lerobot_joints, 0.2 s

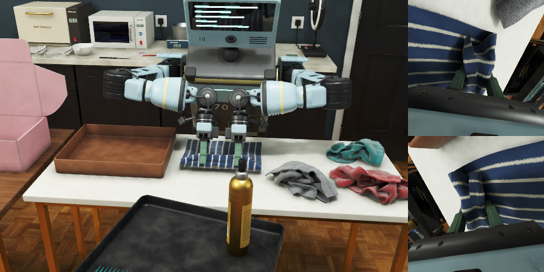R joints 136 27 -97 122 67 -86 7, 506 -69 833, 49 0 -87, -87 1 -49, 39. L joints 136 22 -97 118 68 -86 7, 508 43 833, 49 1 -87, 87 -1 49, 39. Torso joints 259. Base. Camera 1674 38 1477, -90 -8 -43, -9 100 1
{"right_j1.pos": 136.4, "right_j2.pos": 27.0, "right_j3.pos": -97.2, "right_j4.pos": 122.0, "right_j5.pos": 67.0, "right_j6.pos": -85.8, "right_j7.pos": 7.3, "right_grip.pos": 35, "left_j1.pos": 136.5, "left_j2.pos": 22.0, "left_j3.pos": -97.0, "left_j4.pos": 118.1, "left_j5.pos": 68.2, "left_j6.pos": -86.5, "left_j7.pos": 7.4, "left_grip.pos": 36, "t1.pos": 259.0, "forward.pos": 0.0, "left.pos": 0.0, "turn_left.pos": 0.0}

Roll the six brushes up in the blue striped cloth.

{"right_j1.pos": 137.6, "right_j2.pos": 26.3, "right_j3.pos": -99.8, "right_j4.pos": 125.8, "right_j5.pos": 60.0, "right_j6.pos": -86.9, "right_j7.pos": 12.5, "right_grip.pos": 30, "left_j1.pos": 137.5, "left_j2.pos": 21.6, "left_j3.pos": -99.1, "left_j4.pos": 122.0, "left_j5.pos": 60.9, "left_j6.pos": -87.7, "left_j7.pos": 13.1, "left_grip.pos": 30, "t1.pos": 258.6, "forward.pos": -0.3, "left.pos": 0.0, "turn_left.pos": 0.0}
